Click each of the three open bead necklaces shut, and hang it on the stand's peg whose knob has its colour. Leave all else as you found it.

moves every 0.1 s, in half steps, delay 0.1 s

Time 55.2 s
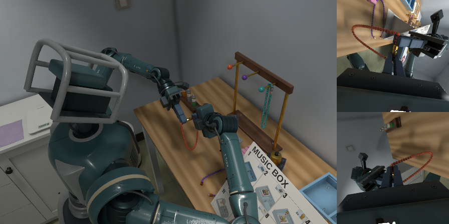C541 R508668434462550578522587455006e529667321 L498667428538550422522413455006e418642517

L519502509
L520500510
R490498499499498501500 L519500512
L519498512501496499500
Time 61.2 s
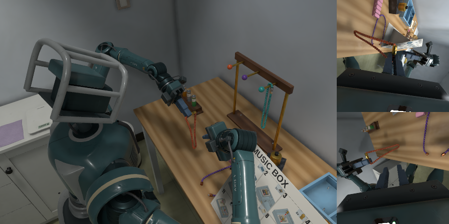C541 R517667394468572561535569436024e518658294 L505662434556556438538417459006e416631515

R520522377470494486500e452482437 L547458543507446507500
R518522382472496486500e451482444 L547458543508444510500e507412460
R519520384472496486500e449484449 L549458544506444511500e513416455
R517516402477496487500 L546458545505444513500e519426452
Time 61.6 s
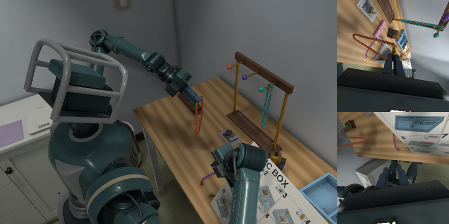C541 R521672368475586544543551425024e507654281 L515652443571563468557422474006e417613507

R512510433484496491500 L543460545502444513500e523436448
R508508461488498495500 L545458546502444513500
R504504484 L543458545502444513500
L540460545501444511500
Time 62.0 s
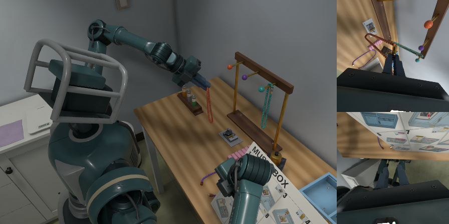C541 R523673358478591536546542422024e502653277 L525643453571570499570429500006e423600495

L537460542499446510500
L533464535499454510500
L527470530499462507500
L519478523499470504500
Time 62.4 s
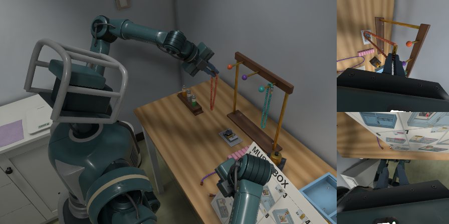C541 R523674358478591536546542422024e502653277 L532635461562575522571434526006e432594484

L513484515500480503500
L507492507499488501500
L503496503
hold
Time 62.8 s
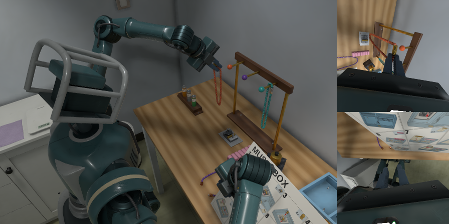C541 R523673358478591536546542422024e502653277 L534633463558576528568435534006e434593481

hold
hold
hold
hold
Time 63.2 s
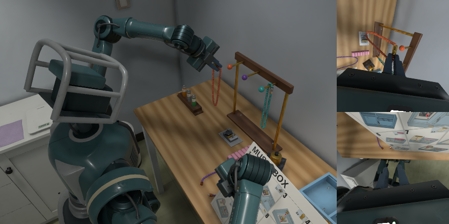C541 R523673358478591536546542422024e502653277 L534633463558576528568435534006e434593481

hold
hold
hold
hold
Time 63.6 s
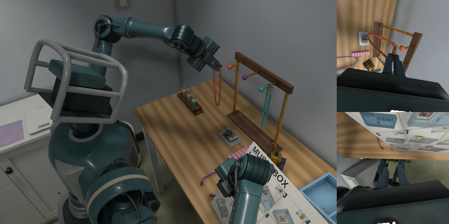C541 R523673358478591536546542422024e502653277 L534633463558576528568435534006e434593481

hold
hold
hold
hold
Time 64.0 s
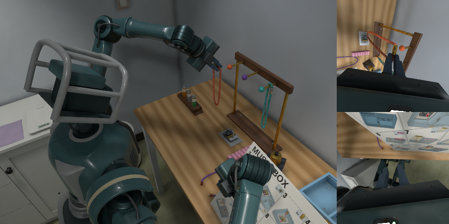C541 R523673358478591536546542422024e502653277 L534633463558576528568435534006e434593481

hold
hold
hold
hold
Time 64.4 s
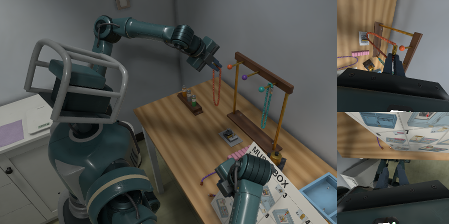C541 R523673358478591536546542422024e502653277 L534633463558576528568435534006e434593481

hold
hold
hold
hold
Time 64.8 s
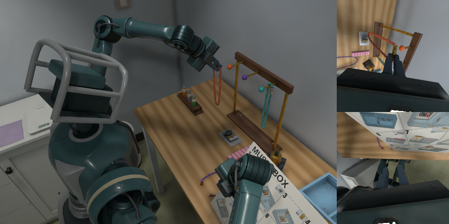C541 R523673358478591536546542422024e502653277 L534633463558576528568435534006e434593481

hold
hold
hold
hold
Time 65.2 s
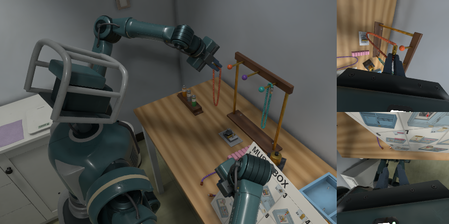C541 R523673358478591536546542422024e502653277 L534633463558576528568435534006e434593481

hold
hold
hold
L507500504
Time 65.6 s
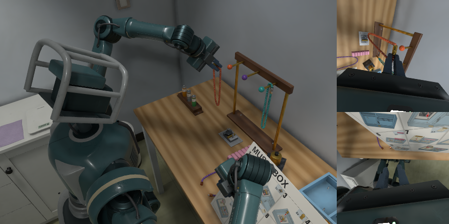C541 R523673358478591536546542422024e502653277 L534633463558576528568435534006e434593481

L517498510501500501500
L531496517
L541496521
L546496523
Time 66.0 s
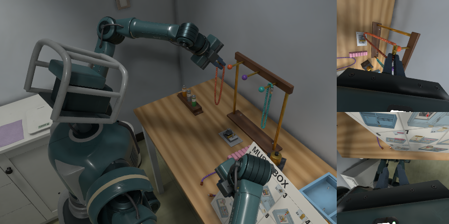C541 R522673358478591536546542422024e502653277 L540632466558577528569436534006e439595480

L546498523
L545498522e533512484
L542500519
L537504512
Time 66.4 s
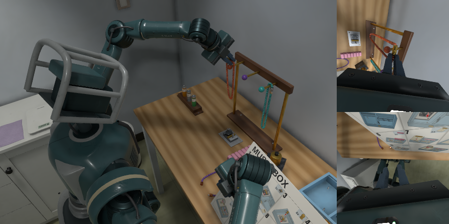C541 R522673358479591536546542422024e502653277 L550632471558577528569436534006e447599477

L533510508
L527514500
L522516496
L515512495
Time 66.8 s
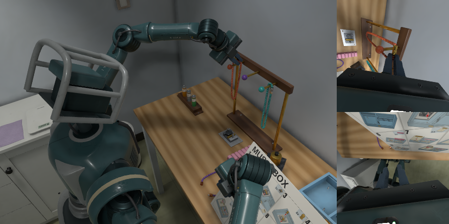C541 R523673358478591536546542422024e502653277 L556635471558577528569436534006e452602475

L508510497
hold
hold
hold
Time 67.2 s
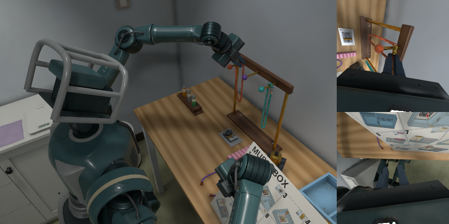C541 R523673358478591536546542422024e502653277 L557636471558577528569436534006e453602475

hold
L500500500500500500516
hold
hold
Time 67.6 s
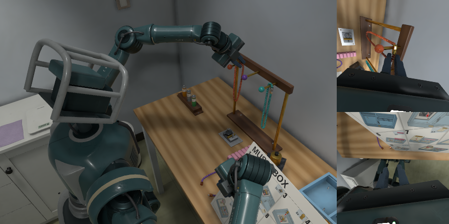C541 R522673358478591536546542422024e502653277 L557636471558577528569436534019e453602475

hold
hold
L497494497
L490486493
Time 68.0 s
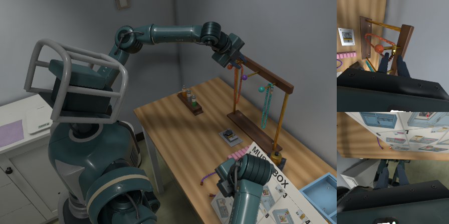C541 R523674358478591536546542422024e502653277 L557636471558577528569436534022e453602474

L478472488
L468462485500502500500
L458466472500512503500
L448484459497528506500
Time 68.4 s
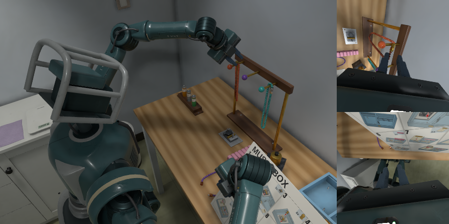C541 R523673358478591536546542422024e502653277 L550629467558577526570436531022e447598475

L441508446498546509500
L433530434498562511500
L427542426498570514500
L427548423498574514500
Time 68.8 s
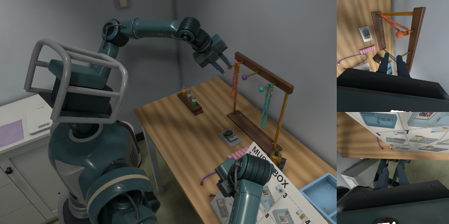C541 R522673358478591536546542422024e502653277 L536634453558582500582442499022e438600487

L433550428501574514500
L440552435503574514500
L458552445505574513500
L474554455506574511500e536540511
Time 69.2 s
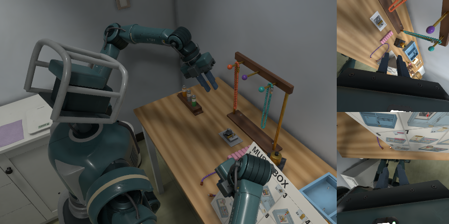C541 R522673358478591536546542422024e502653277 L523645439543587474573450453022e439609495

L483556460509574511500
L484554464510574509500
L484556467510574509500
L486556468510574507500
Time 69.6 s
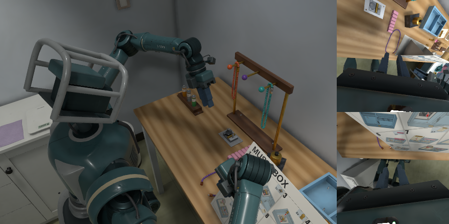C541 R522674358478591536546542422024e502653277 L520657431518591464540459418022e449618494

L486554468513576504500
L486554468513576501500
L487552472514572499500
L489554474513574498500
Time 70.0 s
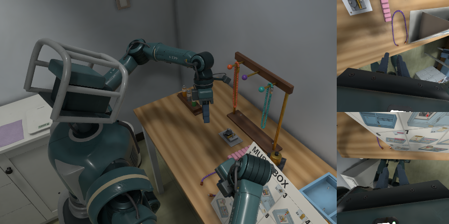C541 R523674358478591536546542422024e502653277 L517669425497595469489468406022e460625488

L490554472511574497500
L490552472513572495500e534520463
L492552473512572492500e528514463
L493552475510574492500e527518465
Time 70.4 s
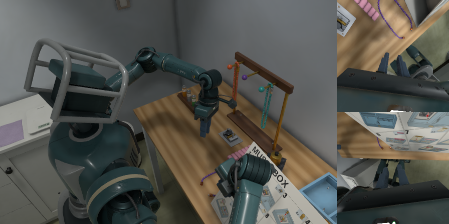C541 R522674358478591536546542422024e502653277 L515680419487598483440478423022e467630480

L493552475508574491500
L494552473507574490500
L494554471505574488500
L496552472504574487500
